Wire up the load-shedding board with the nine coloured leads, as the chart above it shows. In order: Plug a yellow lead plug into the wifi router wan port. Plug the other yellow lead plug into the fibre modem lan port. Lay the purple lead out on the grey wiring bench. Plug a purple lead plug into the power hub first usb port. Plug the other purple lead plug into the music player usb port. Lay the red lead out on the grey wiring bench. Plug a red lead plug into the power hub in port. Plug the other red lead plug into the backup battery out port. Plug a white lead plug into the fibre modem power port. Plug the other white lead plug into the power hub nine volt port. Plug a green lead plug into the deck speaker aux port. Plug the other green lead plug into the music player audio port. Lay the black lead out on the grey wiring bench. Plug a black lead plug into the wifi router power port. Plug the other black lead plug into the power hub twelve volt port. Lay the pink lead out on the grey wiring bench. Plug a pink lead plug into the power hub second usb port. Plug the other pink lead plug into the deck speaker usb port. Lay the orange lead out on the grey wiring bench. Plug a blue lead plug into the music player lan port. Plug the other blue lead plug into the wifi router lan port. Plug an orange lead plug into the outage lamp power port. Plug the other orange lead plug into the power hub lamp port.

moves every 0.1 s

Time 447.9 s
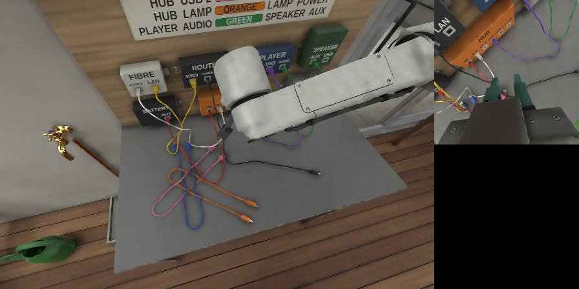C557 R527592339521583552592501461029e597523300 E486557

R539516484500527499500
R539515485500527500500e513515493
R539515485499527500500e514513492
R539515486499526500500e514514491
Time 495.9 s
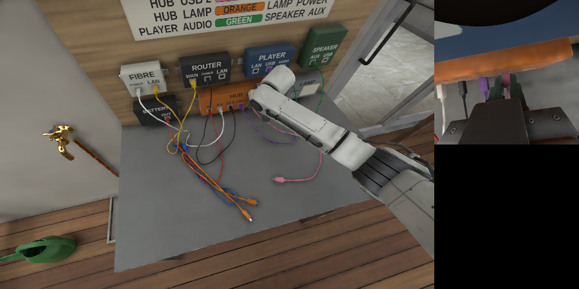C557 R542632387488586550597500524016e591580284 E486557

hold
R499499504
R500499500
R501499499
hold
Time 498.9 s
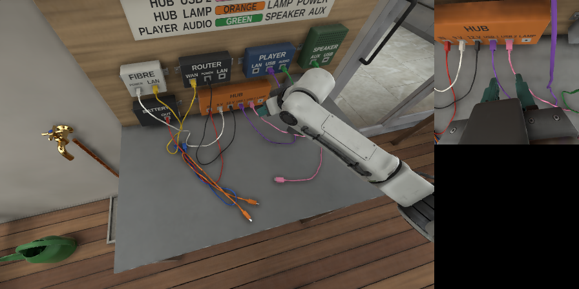C557 R549617361476584549589499545034e611584264 E486557

R511498453499474500500e532494466
R511499454499474501500e530491468
R511500456499475501500e528488471
R510501457499475500500
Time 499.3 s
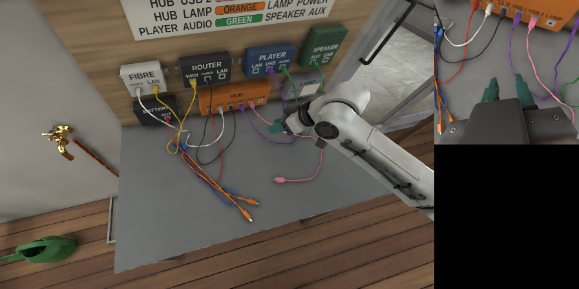C557 R553616342460584537567500574034e624581250 E486557

R510502456500474500500
R511504455500474500500
R511507454499474500500
R511511453499475500500
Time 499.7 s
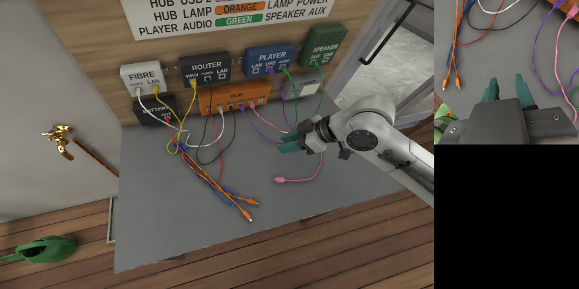C557 R558618324450584520536499593034e632576239 E486557

R510518457499477500500
R509524464499480500500
R506526476499487501500
R503523487499493501500
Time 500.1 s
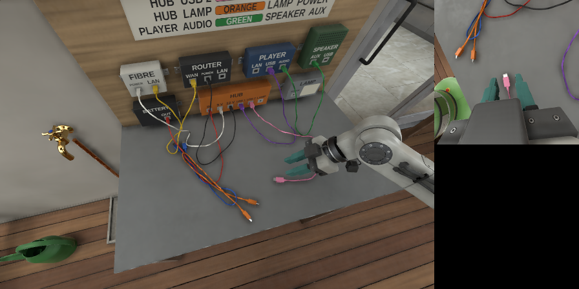C557 R561627309446584506510500600034e635574231 E486557

R501514495500497500500
R500505499
hold
R500500500
hold
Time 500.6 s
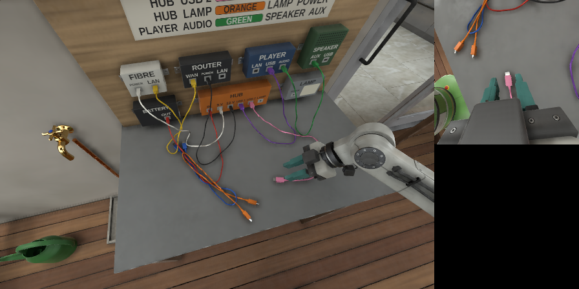C557 R561631308446584504507500600034e635576230 E486557

R500505499500500500497
R500515499
R500523499
R500527500
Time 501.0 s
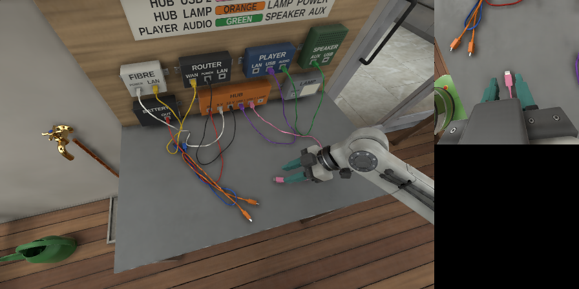C557 R561636308445584504507500600032e633578230 E486557

R500526500500501500500
R500522500
R500514499
hold
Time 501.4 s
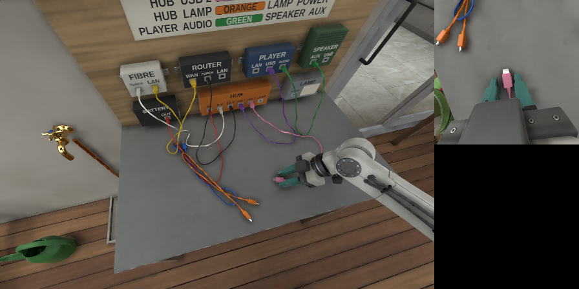C557 R561646307445584504508500600031e631581229 E486557

R500501500
hold
R500500500500500499469
hold
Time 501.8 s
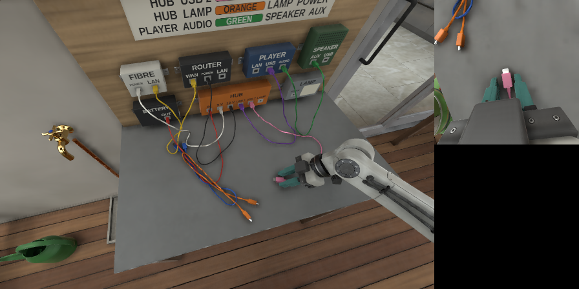C557 R561646308446584504508500600031e631582229 E486557

hold
hold
hold
hold
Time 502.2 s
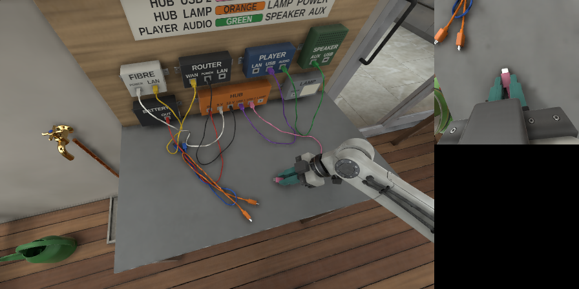C557 R561646308446584504508500600016e631581229 E486557

hold
hold
R502484502
R504468505500501500500e511485504
R510458511500505500500
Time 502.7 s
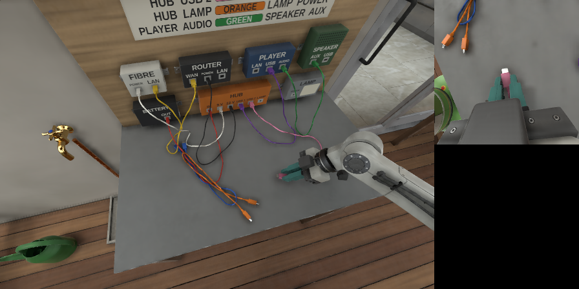C557 R562640308446584505509500600016e633579230 E486557

R516456517500510501500
R523458524500514501500
R527462529500516501500
R530467532500517500500
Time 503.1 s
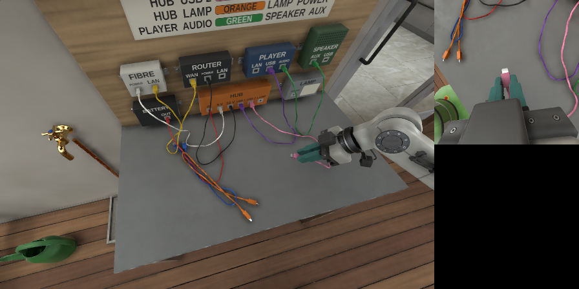C557 R571622318447584515527500596016e637572230 E486557

R532470534500518500500
R534473536500520500500
R535476538500521500500e504487511
R536478539500521500500e503487513
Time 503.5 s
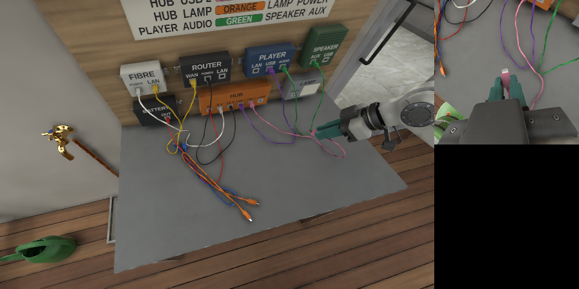C557 R587610335455584530556501583016e639567234 E486557

R535480540500522500500e501490515
R534481541501522500500e500491518
R532482543501521500500e499490521
R530483545501521499500
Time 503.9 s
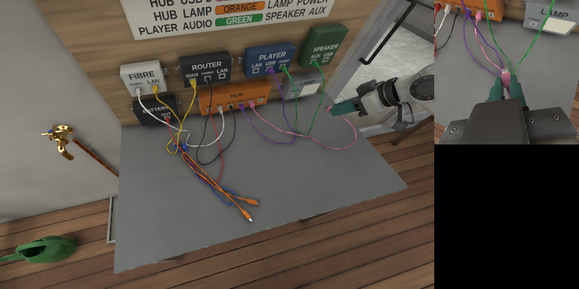C557 R601602352466584542578501562016e639562242 E486557

R527484546500521499500
R523485548500520499500
R519486551501518500500e488485538
R513488553501516500500
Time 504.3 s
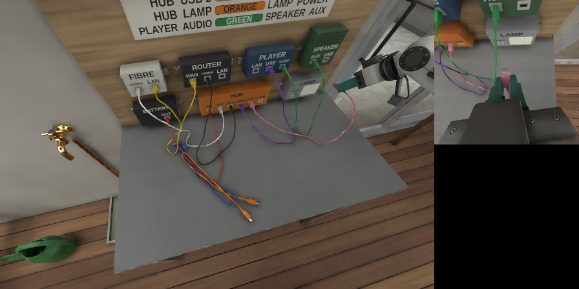C557 R610596370477584549591501541016e635557257 E486557

R508491553501515499500
R503493551500511499500
R499495547500507499500e472484543
R496497539501504499500e475485534
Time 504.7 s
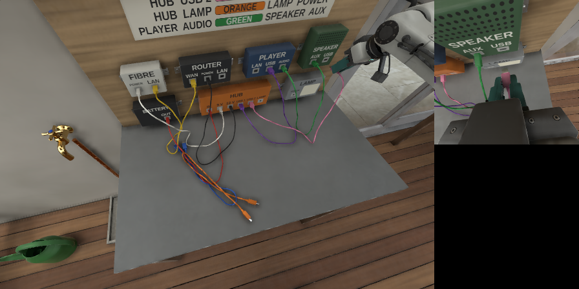C557 R612593394486584552597501525016e625551275 E486557

R495499529
R497500515
hold
R500499500
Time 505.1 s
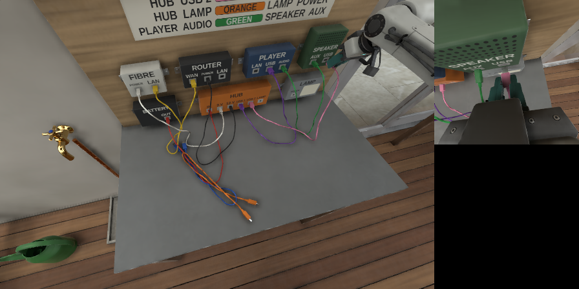C557 R611593399487584553597500524016e619548282 E486557

hold
hold
R499500502
R498500505
R498499507
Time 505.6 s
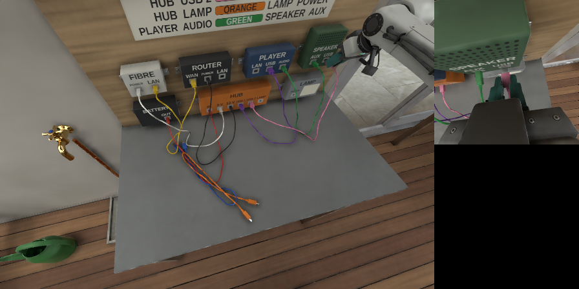C557 R610593400487584553597500524016e618548283 E486557

R498499507
R498499506
R498500507
R498500508
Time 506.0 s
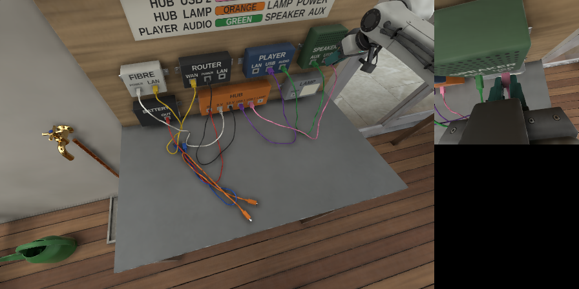C557 R610593403487584552597500524016e616546286 E486557

R497500509
R497500511
R497500510
hold
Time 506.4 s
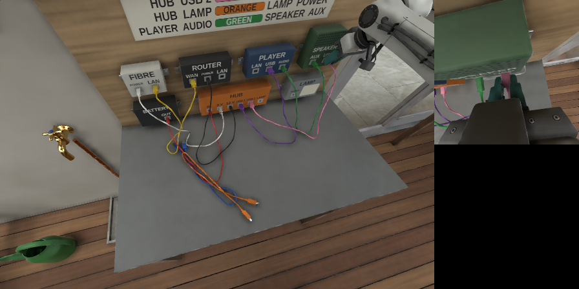C557 R610593404487585551597501524016e613545289 E486557

hold
R499501504
R500501500
R500501499
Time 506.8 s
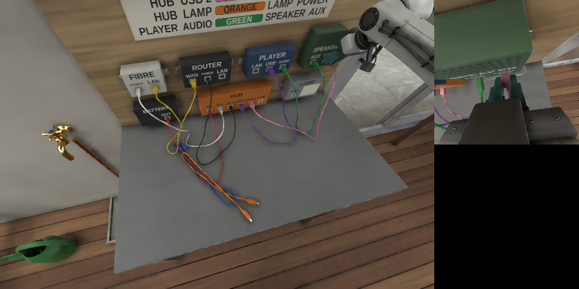C557 R610593403487584553597500524016e615546287 E486557

hold
hold
R500500500500500500515
hold
R500500499
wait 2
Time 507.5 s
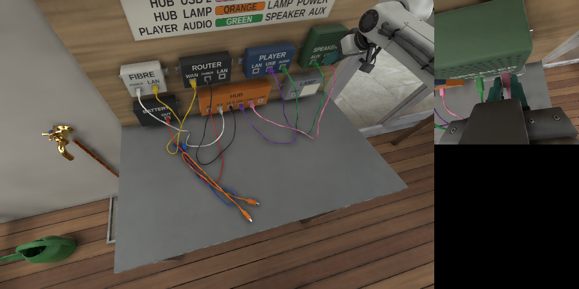C557 R610593403487584553597500524023e615547286 E486557

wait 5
R500499500
hold
hold
hold
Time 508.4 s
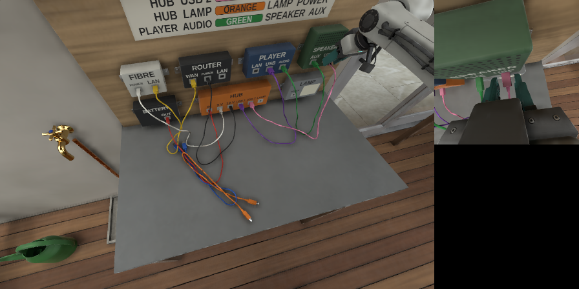C557 R610593403487584553597500524031e615547286 E486557

R502488490500500500485
R505477478e525494480
R510473464500499500500e535495469
R510480455498498500500e535500462
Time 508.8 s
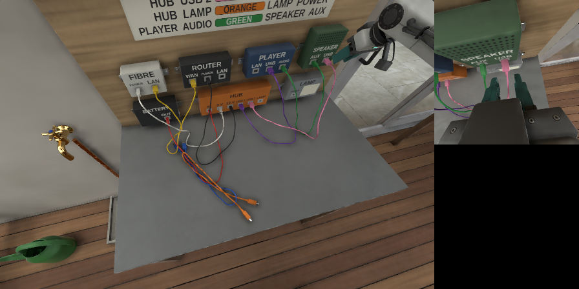C557 R612586395487584553597499524031e624545278 E486557

R504491449497497500500e531507460
R495500448496496500500e525510462
R482509450495495500500e518512467
R471512454495495499500e512512474
